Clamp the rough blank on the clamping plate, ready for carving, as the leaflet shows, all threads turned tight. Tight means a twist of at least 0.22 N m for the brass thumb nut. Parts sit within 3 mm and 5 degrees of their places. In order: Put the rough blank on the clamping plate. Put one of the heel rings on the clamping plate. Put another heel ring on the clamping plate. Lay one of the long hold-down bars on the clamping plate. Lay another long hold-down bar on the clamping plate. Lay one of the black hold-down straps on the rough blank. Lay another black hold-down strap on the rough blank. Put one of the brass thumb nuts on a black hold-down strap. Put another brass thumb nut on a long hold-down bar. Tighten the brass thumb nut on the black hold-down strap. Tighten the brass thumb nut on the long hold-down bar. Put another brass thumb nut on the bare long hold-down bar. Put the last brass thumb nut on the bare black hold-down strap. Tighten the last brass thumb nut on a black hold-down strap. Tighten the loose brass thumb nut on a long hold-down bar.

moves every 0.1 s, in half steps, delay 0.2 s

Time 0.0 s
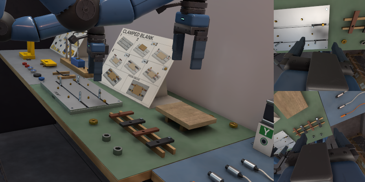C519 R536542443500600500534500406094e469509406 L465578517500600500533500406094e394533484

hold
R508506486500490500500 L508498486500510500500
R522518462500476500500 L521496468500528500500
R521532431501456502500 L537494443500548500500
R507542402501434502500 L549494420501566502500
R493546385500422500500 L555492407501576502500
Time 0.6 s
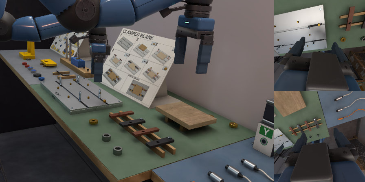C519 R538545438500600500546500411094e470509404 L468578512500600500519500402094e395533483

R479548381499418498500 L558490403498578501500
R466548386499416498500 L558492403498580501500
R454546393498414501500 L557492406500580500500
R432548412497424502500 L560492407500580500500
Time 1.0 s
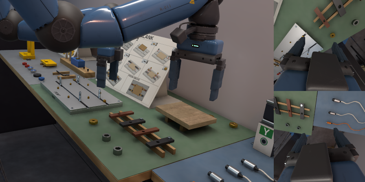C519 R536556413500600500588500452094e464518392 L481576492499600501462500408094e402531481

R411548440497444499500 L560492407500578500500
R401544466497472499500 L560490407500578500500
R402540489497498499500 L557490406500580500500
R419532499498512501500 L552492413500574500500
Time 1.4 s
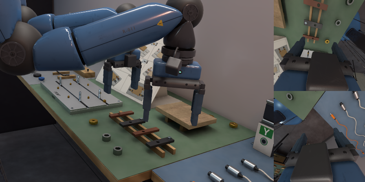C519 R520566396500600499600500499094e447528382 L494575471499600502416500446094e414527475

R444522502498514501500 L547494425500562500500
R469512502498510501500 L539494443500548500500
R489506501 L526496460499534498500
L515498478499520498500
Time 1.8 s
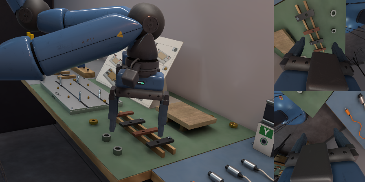C519 R504572395501600497600499492094e429533379 L505573453499600504400500496094e426520468

hold
hold
hold
hold
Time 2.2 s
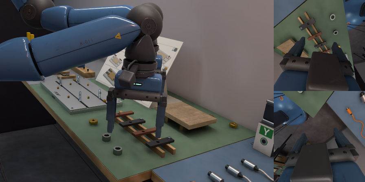C519 R504573395500600497600500491094e428533378 L508573448500600503400500509094e430518465

L500500500
B500499501
B503496507
B508490519
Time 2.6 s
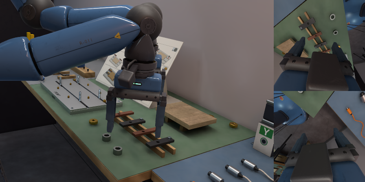C519 R503573395500600497600500491094e428533378 L508573448500600503400500509094e430518465

B515483532
B520476543
B525471553
B529466562
